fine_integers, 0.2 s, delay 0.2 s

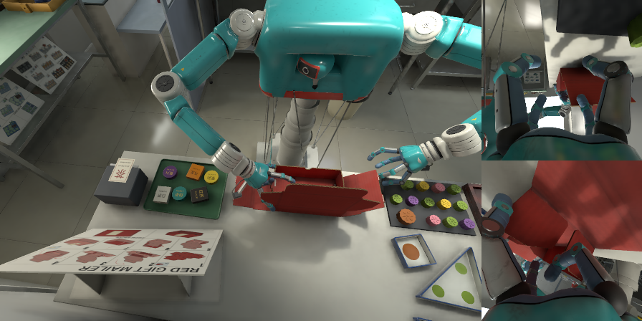R 479 -129 36, 1 69 -72, -100 2 1, 126, tips 0 -81 116, -17 0 79, 0 69 124, -66 0 123. L 406 200 62, 11 -71 -70, 67 57 -48, 78, tips 0 46 123, 46 0 123, 0 -46 123, -46 0 123. Base. Camera 815 -180 732, -52 -9 -85, -11 99 -4
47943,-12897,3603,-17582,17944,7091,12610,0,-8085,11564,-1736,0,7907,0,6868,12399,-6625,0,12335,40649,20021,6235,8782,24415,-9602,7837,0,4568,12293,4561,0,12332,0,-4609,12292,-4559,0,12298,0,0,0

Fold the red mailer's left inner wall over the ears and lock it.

47949,-12899,3571,-17582,17941,7097,12129,0,-7990,11630,-1729,0,7935,0,6417,12539,-6565,0,12258,43132,16968,7660,11456,23248,-11217,7869,0,4598,12353,4544,0,12250,0,-4614,12286,-4618,0,12308,-1,1,1
